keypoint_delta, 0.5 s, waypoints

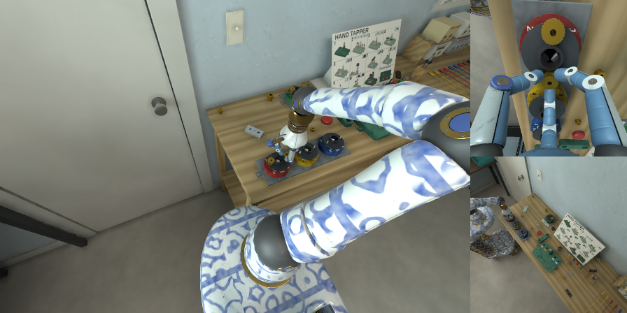R 192 597 427, 1 100 1, 8 -1 100, 20, tips 0 -16 146, 16 8 146, -16 12 146. Base. Head -22 55. Camera 676, 0 82 57, 100 0 0

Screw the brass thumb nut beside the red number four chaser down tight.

R498500500479499532520499467t500501499i493498497m505494497 B500500500 E501500
